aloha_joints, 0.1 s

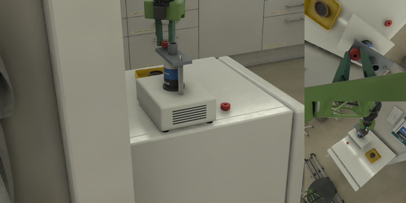R joints 9 45 79 0 56 -42, 976 -152 192, 0 0 -100, -54 84 0, 27. Torso joints 664. Base. Camera 1713 962 627, -47 -78 -42, -84 54 -4
[0.164, 0.783, 1.375, 0.000, 0.984, -0.733, 0.26, 0.664, 0.000, 0.000, 0.000]

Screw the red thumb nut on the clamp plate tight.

[0.164, 0.783, 1.375, 0.001, 0.984, -0.375, 0.16, 0.664, 0.000, 0.000, 0.000]
